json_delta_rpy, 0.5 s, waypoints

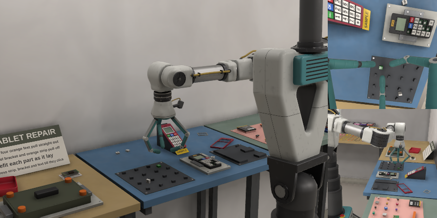R 527 20 35, 0 -3 -100, -90 43 -1, 41, tips 0 -26 169, 23 13 169, -23 13 169. Base. Camera -651 942 608, 76 -59 -26, -62 -79 -1

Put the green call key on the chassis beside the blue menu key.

{"arm": {"position": {"x": 1.7, "y": 21.6, "z": -30.0}, "rotation": {"roll": 1.8, "pitch": 0.0, "yaw": 17.7}, "grip": 0.12, "thumb": {"thumb_x": 0.0, "thumb_y": 11.7, "thumb_z": -3.5}, "index": {"index_x": -10.5, "index_y": -6.3, "index_z": -3.8}, "middle": {"middle_x": 10.6, "middle_y": -6.3, "middle_z": -3.6}}, "base": {"forward": 0.0, "left": -0.6, "turn_left": 0.0}}
